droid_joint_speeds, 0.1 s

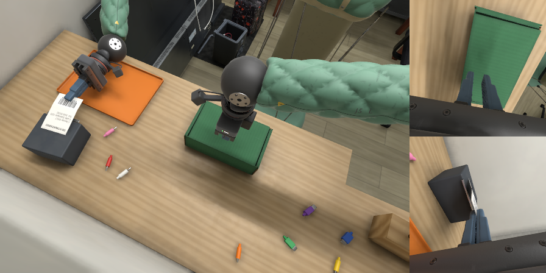R joints 44 68 -70 99 -51 -31 36, 877 -507 91, 100 9 -5, 5 0 100, 0. L joints 97 21 -108 99 93 -73 -6, 746 -56 141, 0 0 -100, -99 -13 0, 16. Torso joints 738. Base. Camera 1015 2 677, -38 -17 -91, -52 85 6

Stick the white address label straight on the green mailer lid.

[-0.18, 0.36, 0.06, 0.44, 0.02, -0.15, 0.03, 1.00, 0.00, 0.00, 0.00, 0.00, 0.00, 0.00, 0.00, 0.85, 0.000, 0.000, 0.000, 0.00]
